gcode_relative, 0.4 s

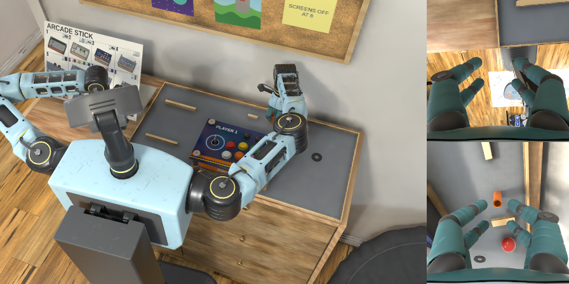R 609 -310 57, 1 0 -100, 96 -29 1, 28, tips 18 -22 131, 19 22 131, -19 22 131, -19 -22 131. L 334 213 160, 0 0 -100, -17 -98 0, 44, tips 18 30 131, 19 -30 132, -19 -30 131, -19 30 131. Base. Camera -392 -354 1227, 57 17 -81, 26 -96 -1

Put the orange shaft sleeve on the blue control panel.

T1 G91 G1 X0.6 Y-0.1 Z-3.4 A0.0 B0.0 C0.0 S27.8
T2 G91 G1 X0.0 Y0.0 Z0.0 A0.0 B0.0 C0.0 S44.9
